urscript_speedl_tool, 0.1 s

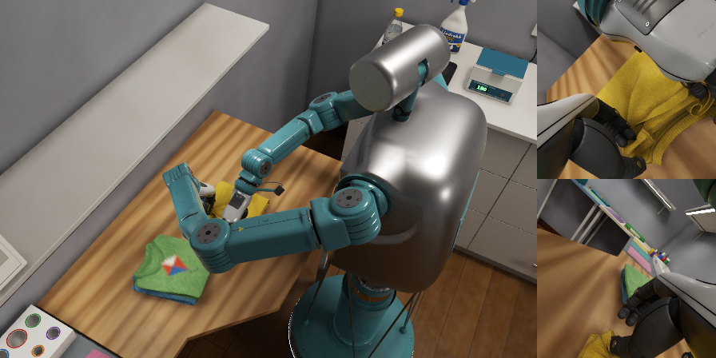R -58 1235 825, -12 97 -19, -54 -22 -81, 26, tips 15 27 124, 21 67 125, 4 67 125. L -147 1235 898, -11 98 -19, -46 -22 -86, 26, tips 15 -26 124, 21 -67 125, 4 -68 125. Base. Camera 1272, 3 76 64, 100 -4 0

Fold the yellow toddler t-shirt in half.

speedl(in_tool([0.002, 0.031, 0.009, 0.00, 0.00, 0.00]), a=5) # right
rq_move(187) # right
set_thumb([0.000, 0.000, 0.000]) # right
set_index([0.000, 0.000, 0.000]) # right
set_middle([0.000, 0.000, 0.000]) # right
speedl(in_tool([0.002, 0.039, 0.014, 0.00, 0.00, 0.00]), a=5) # left
rq_move(186) # left
set_thumb([0.000, 0.000, 0.000]) # left
set_index([0.000, 0.000, 0.000]) # left
set_middle([0.000, 0.000, 0.000]) # left
set_base([0.000, 0.000, 0.00])
